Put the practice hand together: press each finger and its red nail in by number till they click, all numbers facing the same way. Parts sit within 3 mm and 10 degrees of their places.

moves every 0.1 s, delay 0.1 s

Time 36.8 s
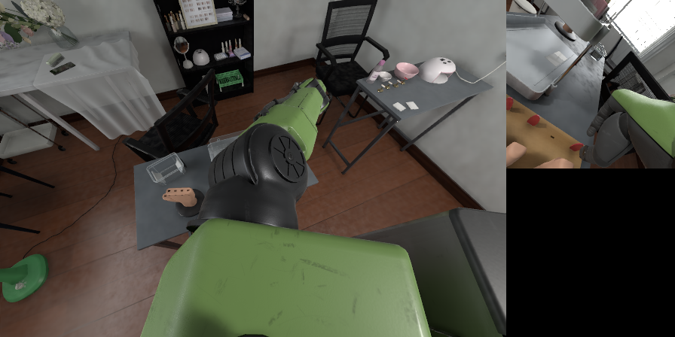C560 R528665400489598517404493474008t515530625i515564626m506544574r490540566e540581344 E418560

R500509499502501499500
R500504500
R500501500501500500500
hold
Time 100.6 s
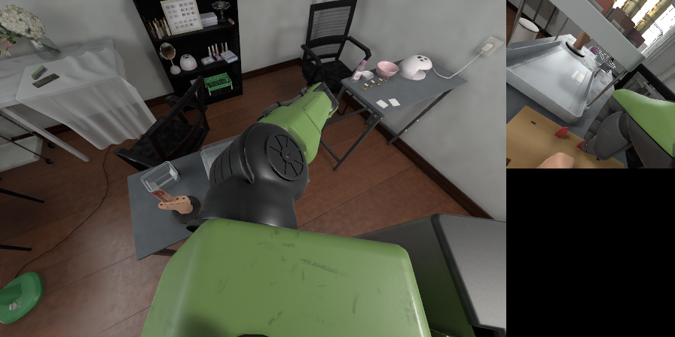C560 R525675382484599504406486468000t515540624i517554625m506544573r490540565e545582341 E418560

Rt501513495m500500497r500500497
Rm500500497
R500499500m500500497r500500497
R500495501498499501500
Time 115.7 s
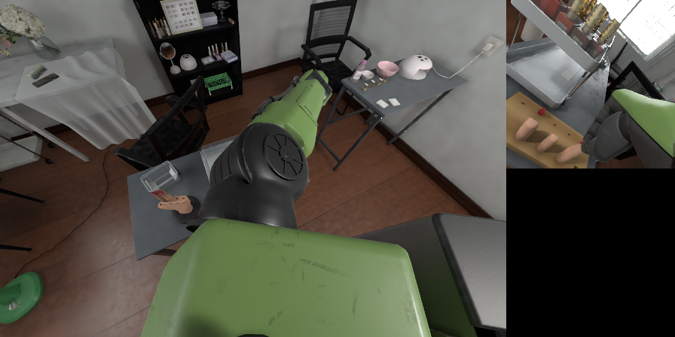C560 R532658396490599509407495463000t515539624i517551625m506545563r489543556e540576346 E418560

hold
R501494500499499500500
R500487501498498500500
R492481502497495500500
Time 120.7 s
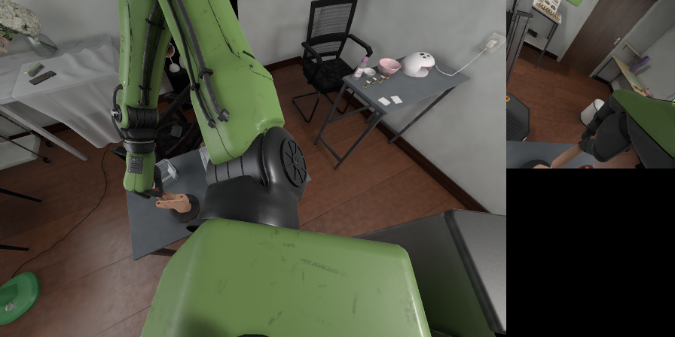C560 R433618292490599493492492401000t518540623i521551626m506545563r489543556e473515343 E418560

R498500510491501501500
R499500514490501501500
R500501514490500501500
R500502509494500501500
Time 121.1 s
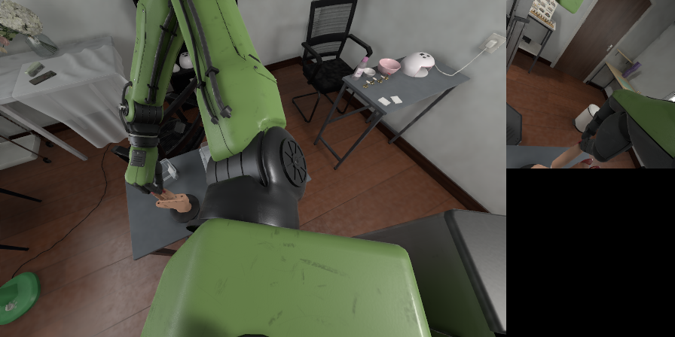C561 R432618295489598483492482402000t518540623i521551626m506545563r489543556e478521348 E418560

R499503505
R499504503501501501500
R499505502501501502500
R499504501
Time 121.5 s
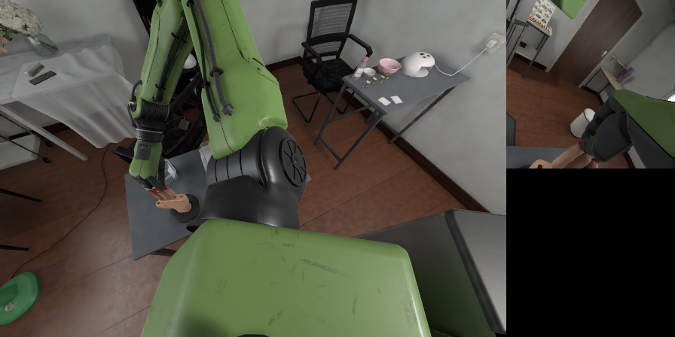C560 R432620298488597478492476403000t518540623i521551626m506545563r489543556e481525350 E418560

R500503500500501502500
R500503498
R500502498501500501500
R500501499501500501500
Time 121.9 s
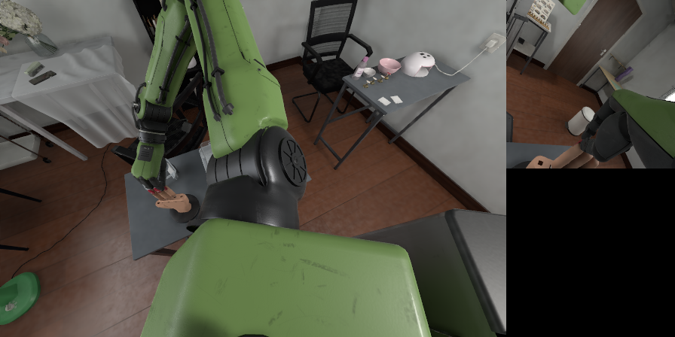C560 R432621298485596478491476403000t518540623i521551626m506545563r489543556e482526351 E418560

hold
hold
hold
hold
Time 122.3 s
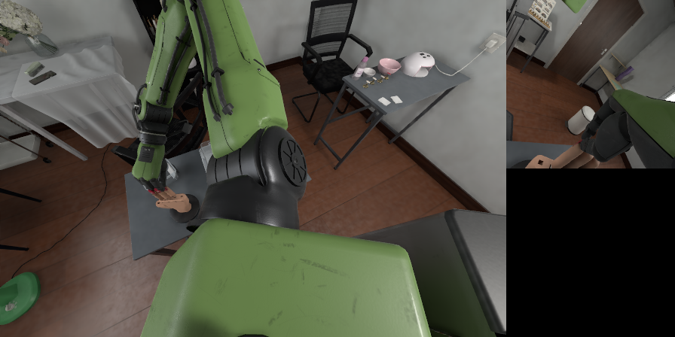C560 R432622298484596479491477403000t518540623i521551626m506545563r489543556e482526351 E418560

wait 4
R499500500500501499500
R499500499501502499500
R500501498501502500500
R500502498t505516494i499482492
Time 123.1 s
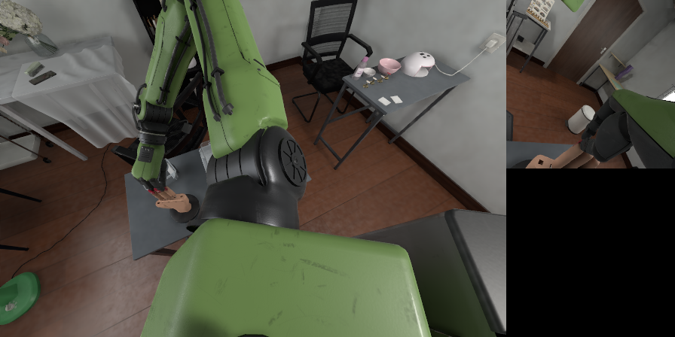C561 R432622298484597479490478403000t518540623i521551626m506545563r489543556e482526351 E418560

R501503499500501501500
R501503499500501501500
Ri501483493
R500501500
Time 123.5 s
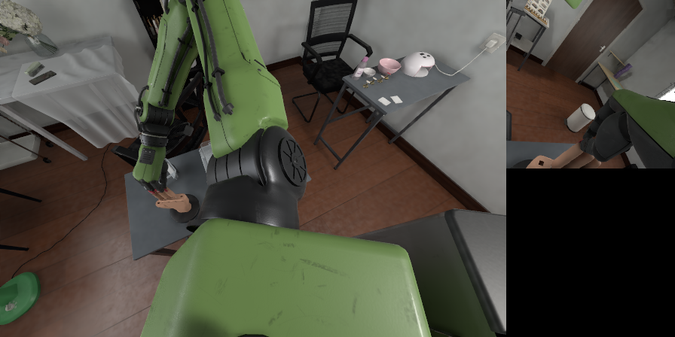C560 R432623298483596480488478403000t518540624i518551626m506545563r489543556e482527351 E418560

hold
Ri500482492
hold
Rt505519492i501479490
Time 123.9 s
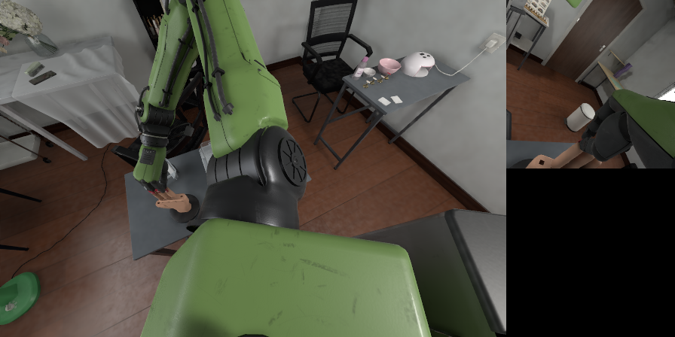C560 R432623298483596480488478403000t518540624i520552626m506545563r489543556e483527352 E418560

R500502500501500500500t506522490
R500503500
R500503500501501501500
R500503500t506521491
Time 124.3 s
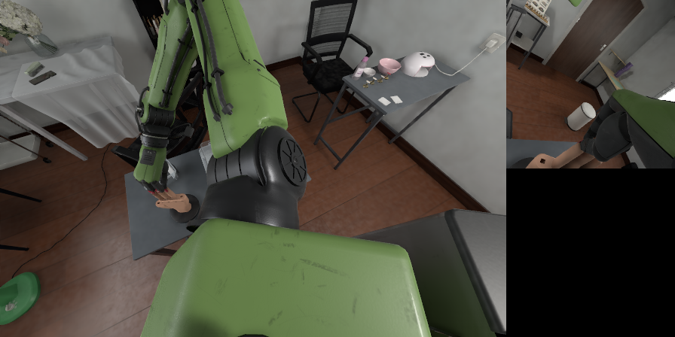C560 R432623298483597481488479403000t517540624i517552626m506545563r489543556e482527352 E418560

R500504500
R500505501501501501500
R500508502502502502500
R501512503502502502500
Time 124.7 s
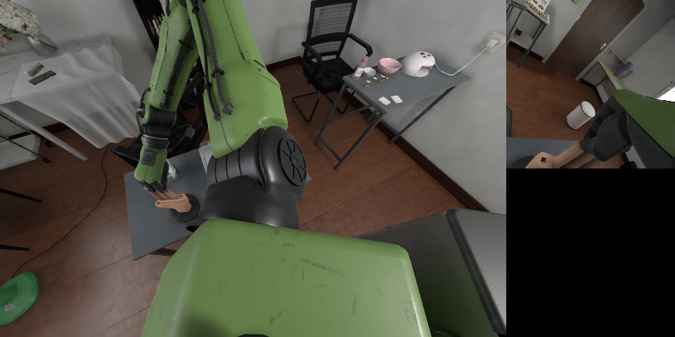C560 R432624298481597482487480403000t517541623i517552626m506545563r489543556e482528352 E418561

R501511503t501518492i505475488
R501508503
R499503501499500498500
R499499500498499498500
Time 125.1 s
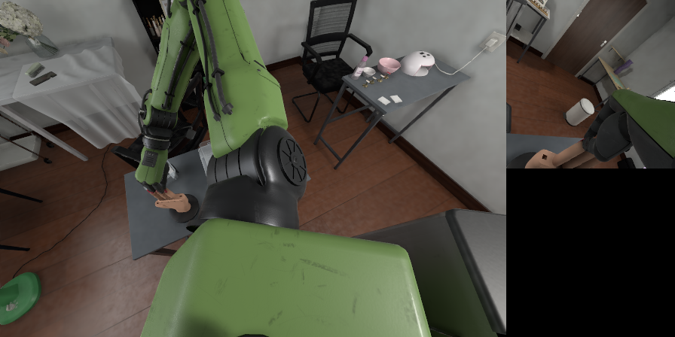C560 R431625298479597484487481403000t515542623i516554626m506545563r489543556e482528352 E418561

R500497500498498498500
R500496500t502520491i504477489
R500497500
hold
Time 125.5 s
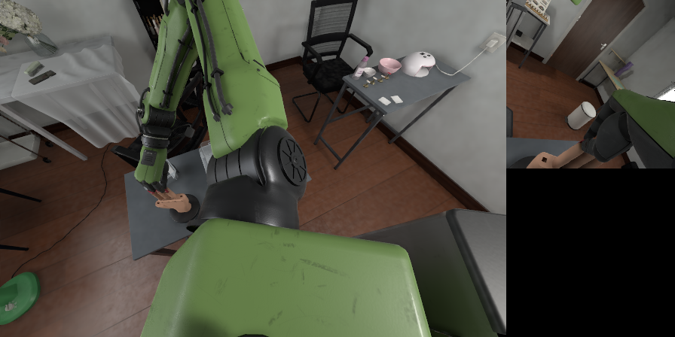C561 R432624298483597482488479403000t516540623i517552626m506545563r489543556e482527351 E418560

hold
R500499499t501514495i502485494
R500501499500501501500t500503499i500496499
Rt500499500i499501500
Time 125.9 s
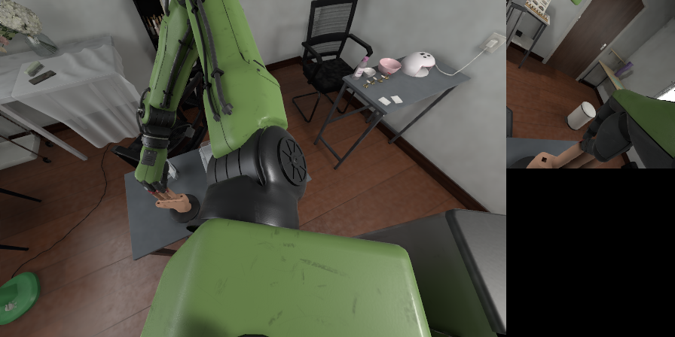C561 R432624298482597482488479403000t516540623i519552626m506545563r489543556e482527351 E418560

Rt500498500i499502500
Rt500497500i499506501
Rt500495500i499508500m500500501r500500501
Rt499492500i498514500m500499505r500499505
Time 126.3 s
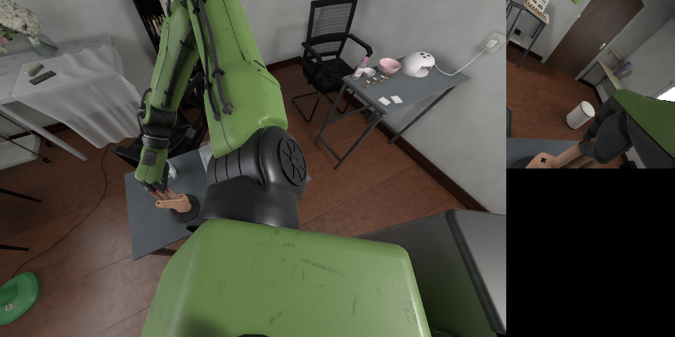C560 R432624298481597482487479403000t516536624i518553626m506545563r489543556e483528352 E418560

Rt499494500i497512499m500500506
Rt499498500i498505499m500498505r501499505
Rm500500505r501499505
R500499500i500497500m500500505
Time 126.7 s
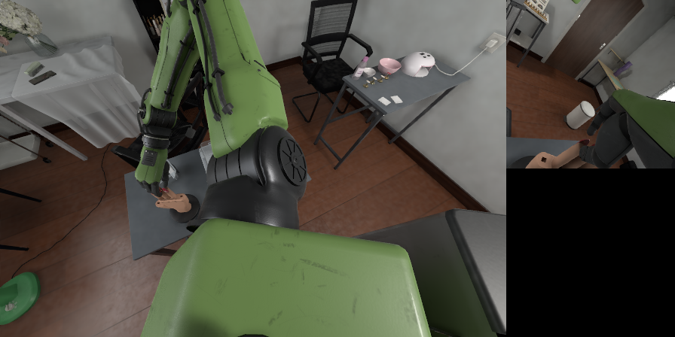C560 R432624298481597482487479403009t515530624i515565625m506543569r490542561e483528352 E418560

R500494500r500499504e499494500
R500487500i500499500e499486500
R500480499m500500501e499480500
R501479499e499479500
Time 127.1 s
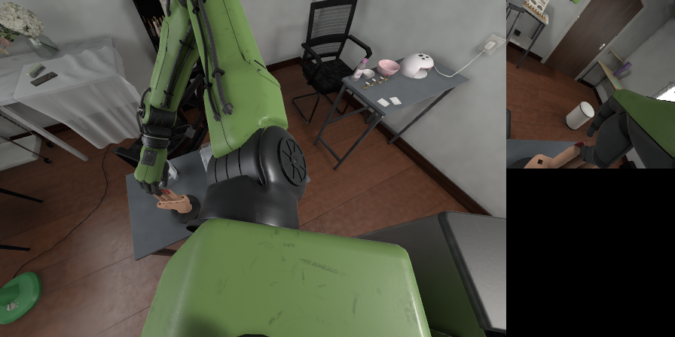C561 R432624298482597482487479403007t515531624i515563626m506544574r490541566e483529352 E418560

R501482500e499481500
R500491500
hold
R500500500
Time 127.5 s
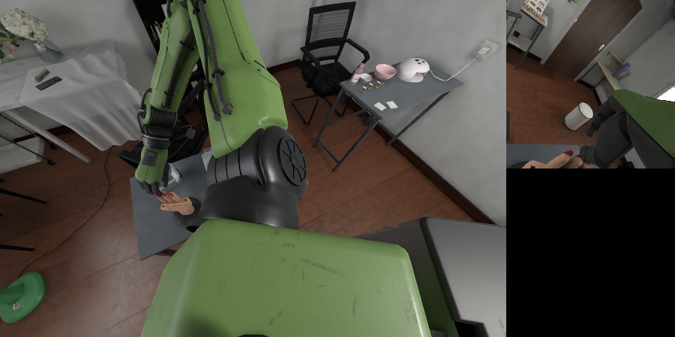C560 R432624298482597482487479403007t515531624i515563625m506544574r490541566e483528352 E418560

hold
hold
R496500514497504497500
R494501531493508494500
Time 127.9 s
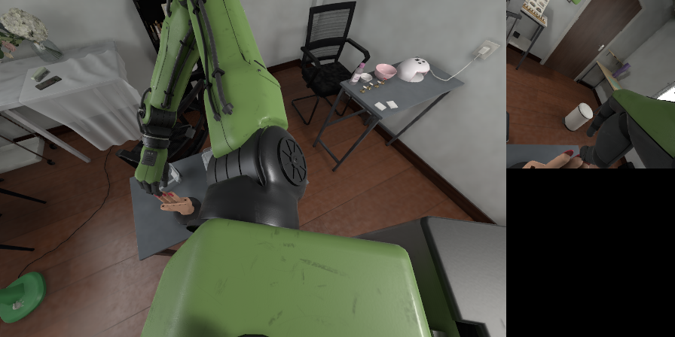C560 R432624298482597481487478403007t515531624i515563625m506544574r490541566e483528352 E418560

R496507548490513492500
R500512558490517492500
R507517561492519492500
R513519560494519492500
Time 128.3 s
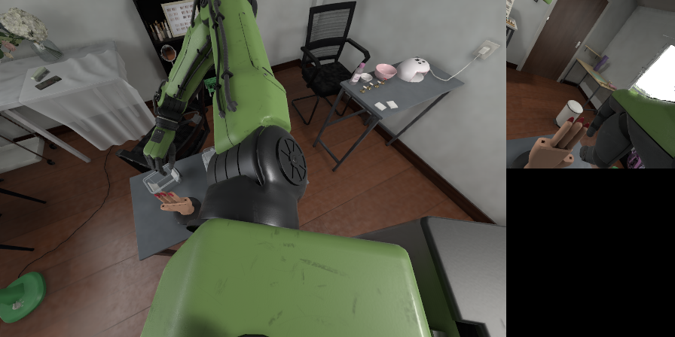C561 R431628319488595470464468412007t515531624i515563625m506544574r490541566e491537355 E418560

R519521557495518492500
R524523554496518492500
R530523552496518492500
R535522550496518493500
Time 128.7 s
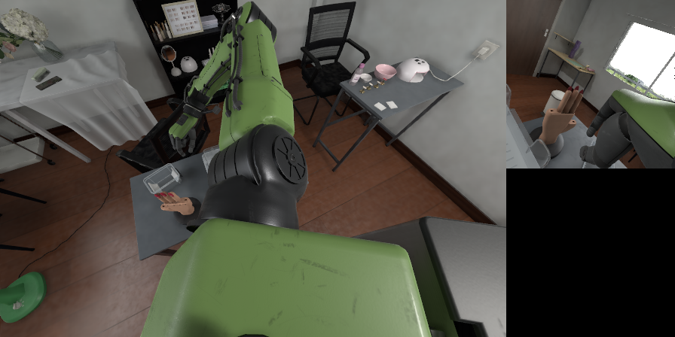C560 R440637344490593466438467429007t515531624i515563625m506544574r490541566e502549358 E418560

R539521546497518493500
R543520542497517492500
R547519539497517492500
R550518536498517493500
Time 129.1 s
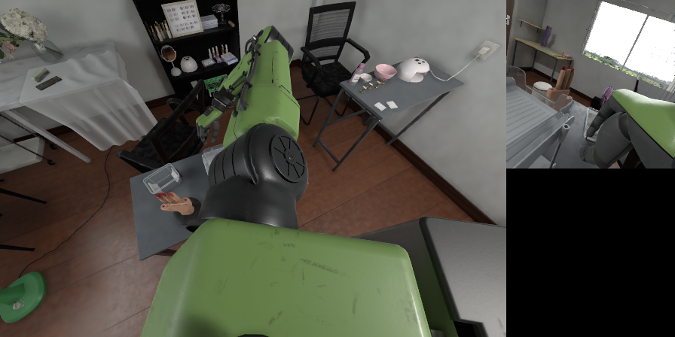C560 R458646363490592463418471450007t515531624i515563625m506544574r490541566e513558357 E418560

R553518532499516494500
R555517529500515494500
R556516525501514495500
R557516522503513495500
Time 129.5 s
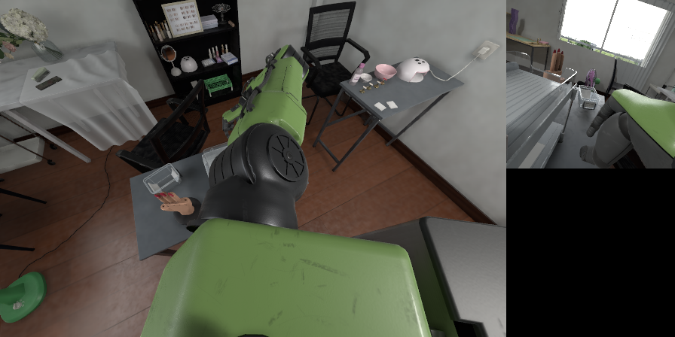C561 R481653377489593464407478472007t515531624i515563625m506544574r490541566e523566354 E418560

R559516517504511496500
R560516511506509498500
R561517505507506498500
R561518499509502498500
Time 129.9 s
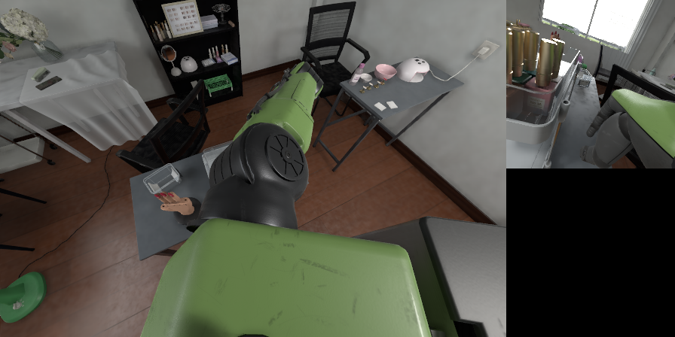C561 R507660383488595473402483486007t515531624i515563625m506544574r490541566e534573349 E418560

R557519490512496501500
R550519481513490503500
R534515478511487504500
R518510480508488505500
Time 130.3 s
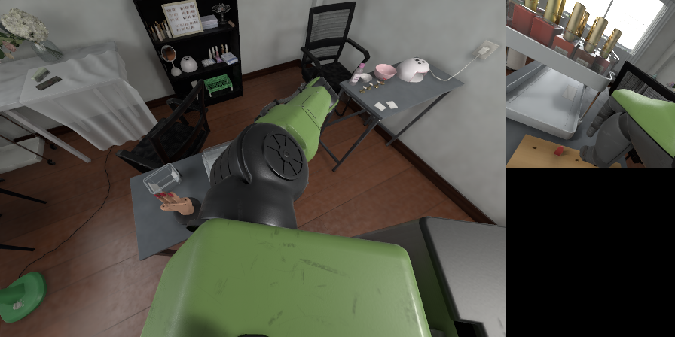C560 R531668378487598488404484475007t515531624i515563625m506544574r490541566e544579342 E418560

R506505488504492503500
R501501496501497501500
hold
hold
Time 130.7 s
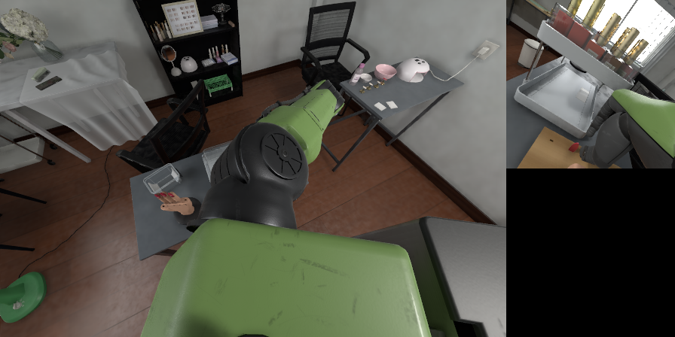C560 R533670374484598493408482466007t515531624i515563625m506544574r490541566e548579340 E418560

R495505497t500502500i500498500
R491511495500501499500t501504499i501495498r500500499
R491513495501501499500t500502500i500498500r500499500
R493512496502501499500t501504499i501495499r500500499
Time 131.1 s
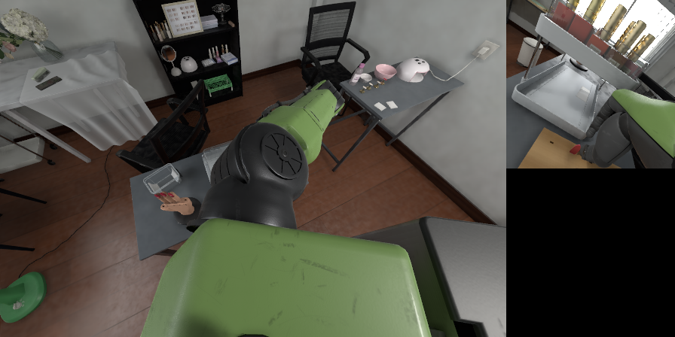C560 R531673373485599493407483467003t515533623i516559624m506544574r490541566e548579340 E418560

R496513497503501499500t501511497i502488497m500500497r500500497
R498513498504502499500t500499501i500501501m500500501r500500501
R499511499503502499500m500500501r500500501
R500508499502502500500r500500502
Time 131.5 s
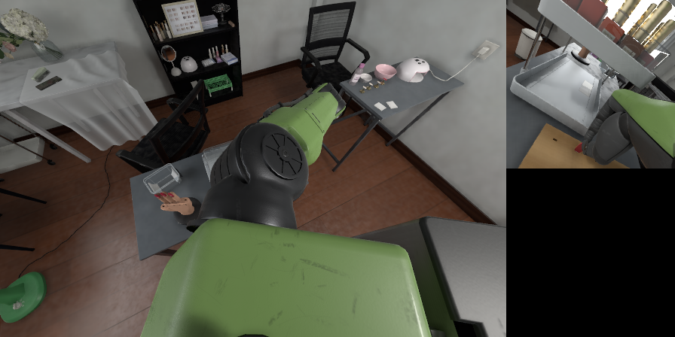C560 R529679372486599498406486468000t516537623i517555624m506543573r490540565e549581339 E418560

R500505500501501500500i499503500
hold
hold
hold
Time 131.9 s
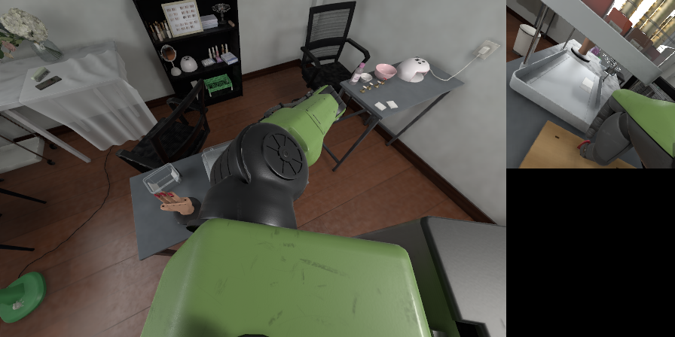C561 R529680372486599500406487469004t515533624i516560625m506544574r490540566e549582338 E418560

Rt500505500i500497500
Rt500506500i501496500
Ri501496500
Rt500505500i501496500
Rt500505500i500496500
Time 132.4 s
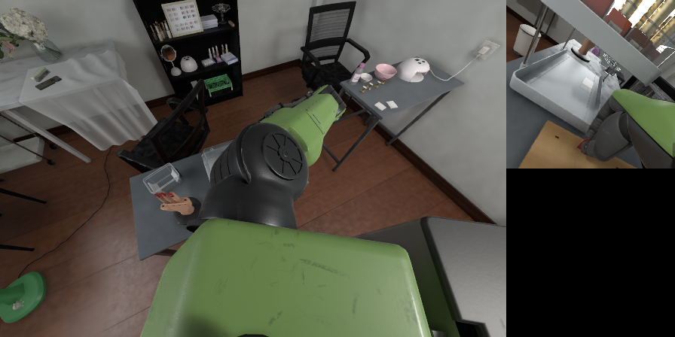C560 R529680372486599500406487469000t515538625i516557625m506544574r490540566e549582338 E418560

Ri500496500
Rt500504498i500496498
Rt501509496i502491496m500500497r500500498
Rt502514494i503487494r500500497
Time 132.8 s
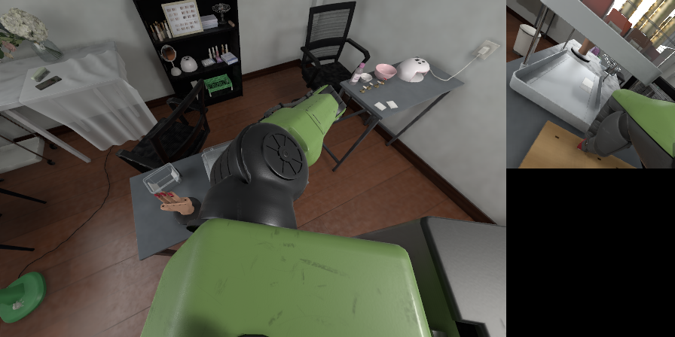C560 R529680372486599500406487469000t515540625i516555626m506544574r490540566e549581338 E418560

Ri502487495m500500497
Rm500500497r500500497
Rt501513495m500500497r500500497
Rm500500497
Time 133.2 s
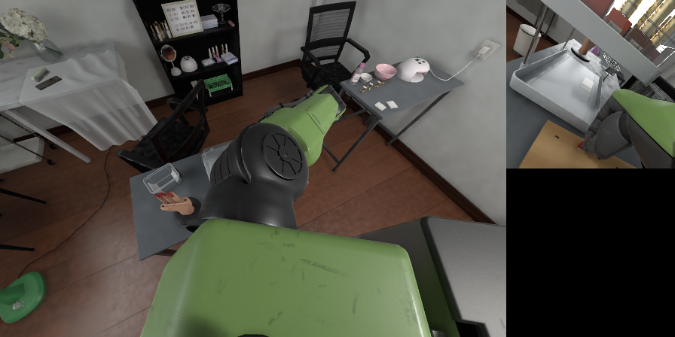C560 R529680372486599500406487469000t515541624i516554625m506544571r490540563e549581338 E418560

Rm500500497r500500497
hold
Rm500500497r500501497
hold
R500499500t502513495m500500497r500501498
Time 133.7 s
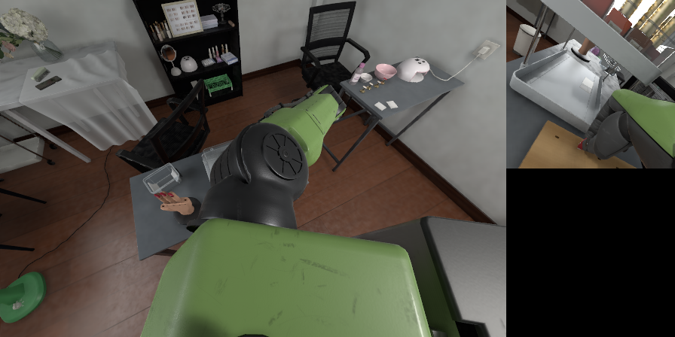C560 R529680372486599500406487469000t515541624i516554625m507544566r490541558e549581338 E418560

R500495500499499500500
R501490500497499501500
R505488494494500502500m500501499r500501499
R509487488490502503500
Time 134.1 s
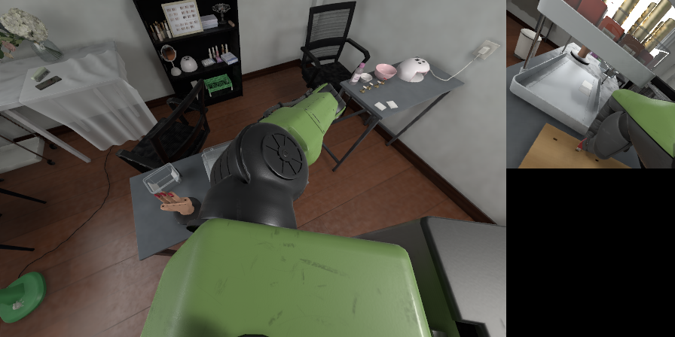C561 R530677372485599496406485468000t515541624i516554625m507544564r490542557e549581338 E418560

R512483487485506503500
R512479490482510502500
R504483501483514498500
R494489514487515493500
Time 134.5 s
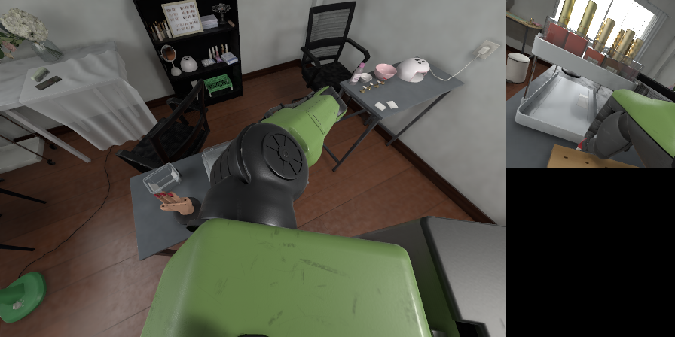C560 R534670367481595476404476483000t515541624i516554625m507545563r490542556e550582337 E418560

R483494527496510492500
R477497534506504493500
R479496530512495497500
R485493522515486501500
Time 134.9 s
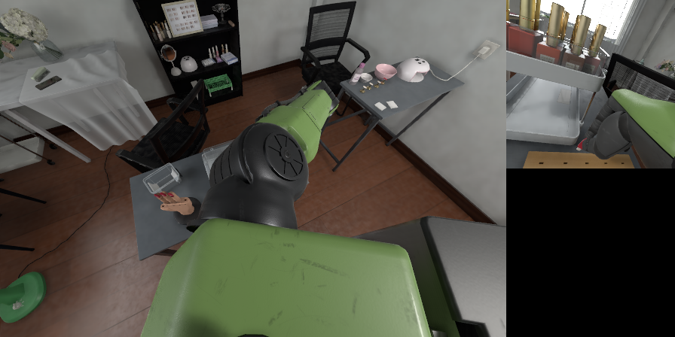C561 R528667379487596476401486495000t515542624i516554625m507545563r490542556e545580341 E418560

R500489514515483503500
R515486509513484503500
R525490507511490501500
R526496506508497499500
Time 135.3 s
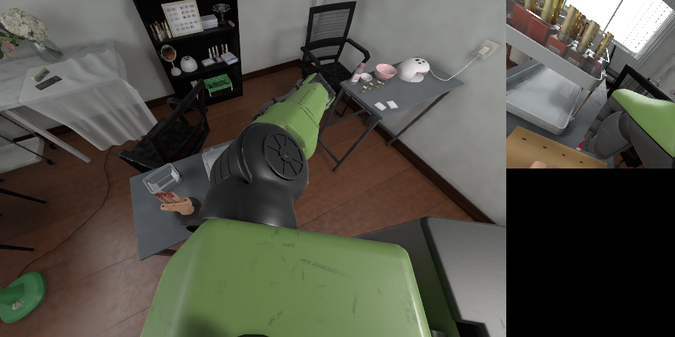C560 R529663385488599494406486470000t515542624i516554625m507545563r490542556e542577344 E418560

R517499503505500499500
hold
hold
hold
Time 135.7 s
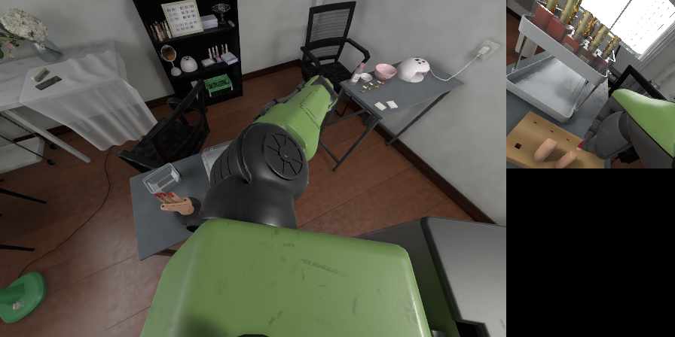C560 R535662387488599500406489468000t515542624i516554625m507545563r490542556e544578343 E418560

R500505499500502498500
R500509499500503497500
R500509499501503497500
R500508499
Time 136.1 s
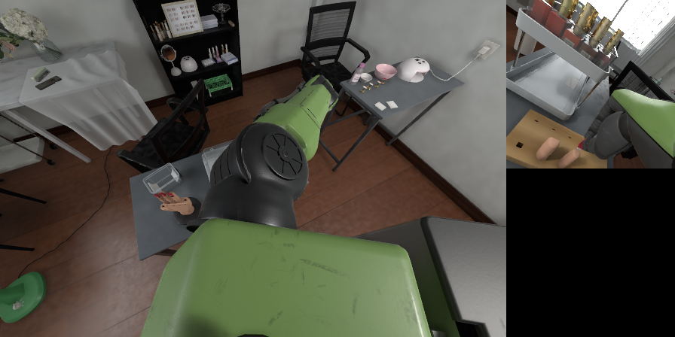C560 R535665387491600500405491470000t515542624i516554625m507545563r490542556e544578343 E418560

R500506499502501499500
R500505499
R500504499
R500504499502501500500
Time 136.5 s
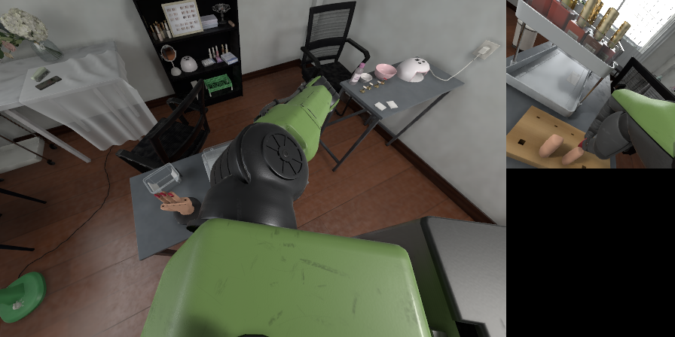C560 R535667387492600502404493472000t515542624i516554625m507545563r490542556e545578342 E418560

R500504500
R500503500
R500502500500500499500
hold
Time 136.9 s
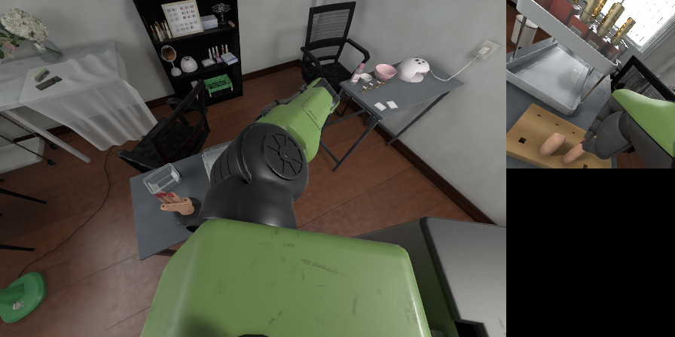C560 R535669387493600504404494472000t515542624i516554625m507545563r490542556e545579342 E418560

hold
hold
R500500499t503519492i504481491r500501500
R500501500501501500500t503520491i504480490
Rt503521491i504480490
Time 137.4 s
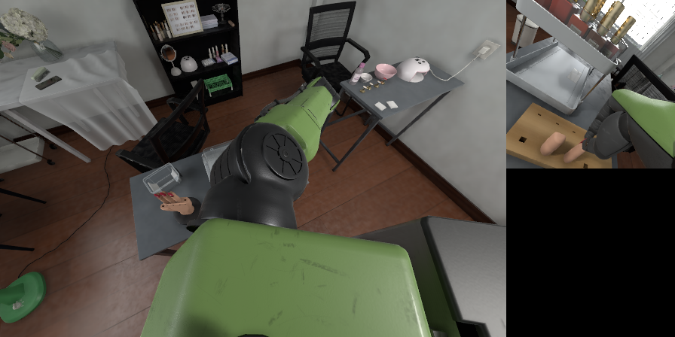C560 R535669387493600504404494472000t515542624i516554625m507545563r490543556e545579342 E418560

R500501500
R501502499
R501503499501500500500
R501506500502501499500
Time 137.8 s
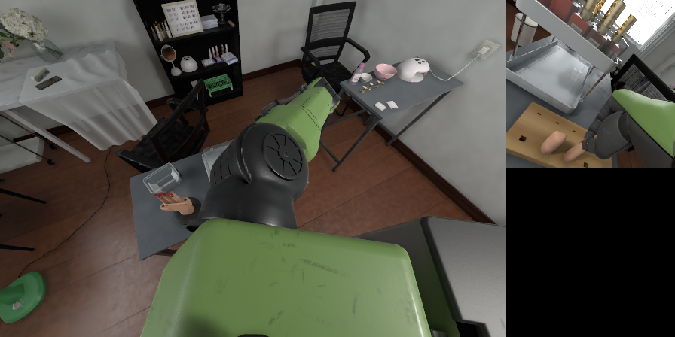C560 R536669387493600504404495473000t515542624i517553625m507545563r490543556e545579342 E418560

R501508500503502499500
R501508499
R500507499500500500500
R498503500498499501500
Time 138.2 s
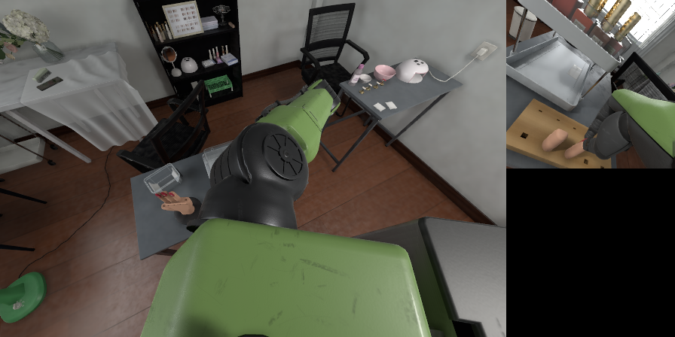C560 R537671388494600508403497474000t514542624i516554625m507545563r490543556e546580342 E418560

R497500500497499501500
R498500499
hold
R499500498
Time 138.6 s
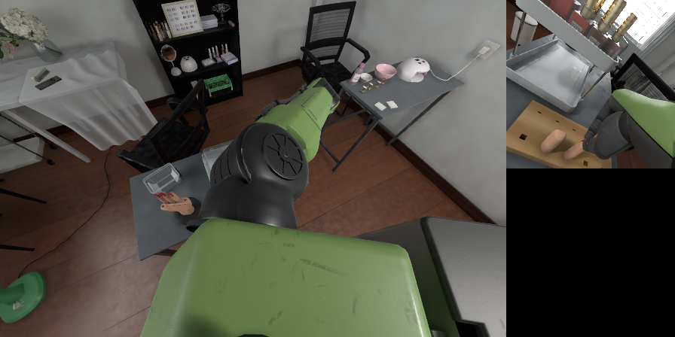C561 R536670387494600505404495473000t515542624i516554624m507545563r490543556e545579341 E418560

hold
hold
R499499500t503520491i504481491
R499497499499499501500t502519492i503482492
R499495499i503483493
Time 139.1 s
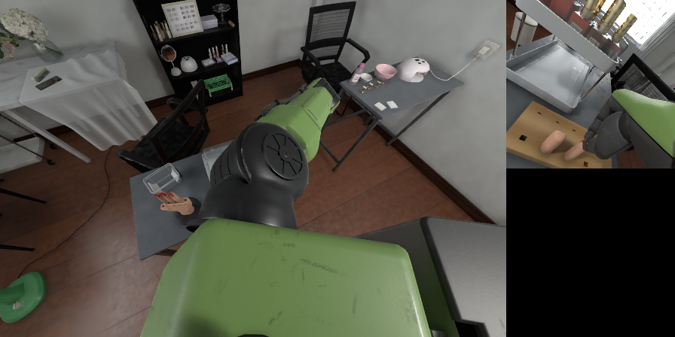C560 R536670387493600504404495473000t515542624i516554624m507545563r490543556e545579342 E418560

R500494500499499500500t502518493i502484493
Rt502517493
hold
R500499500500500500500i503485494
